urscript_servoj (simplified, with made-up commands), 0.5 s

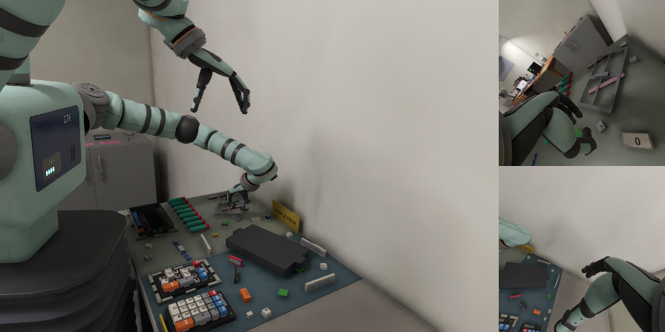R joints 136 47 -88 111 -114 96 -116, 405 5 1225, 0 0 -100, 100 0 0, 81, tips 13 -10 103, 18 89 104, 3 90 105. L joints 65 46 -72 71 134 -143 -125, 471 313 846, 0 0 -100, 78 -62 0, 11, tips 14 -23 91, 14 -56 91, 5 -37 63. Torso joints 275. Base. Camera 391 -612 1297, 12 95 -30, 99 -12 2
right: servoj([2.3719, 0.8257, -1.5284, 1.9424, -1.9909, 1.6761, -2.0273])
right: rq_move(0)
right: set_thumb([0.013, -0.010, 0.103])
right: set_index([0.018, 0.089, 0.104])
right: set_middle([0.003, 0.090, 0.105])
left: servoj([1.1396, 0.8082, -1.2518, 1.2375, 2.3411, -2.4983, -2.1730])
left: rq_move(220)
left: set_thumb([0.014, -0.023, 0.091])
left: set_index([0.014, -0.056, 0.091])
left: set_middle([0.005, -0.037, 0.063])
set_torso([0.275])
set_base([0.000, 0.000, 0.0000])

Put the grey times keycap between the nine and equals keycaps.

left: servoj([1.0502, 0.7330, -1.1782, 1.1307, 2.1497, -2.4497, -2.3061])
left: set_index([0.015, -0.057, 0.091])
set_base([0.000, 0.000, 0.0001])
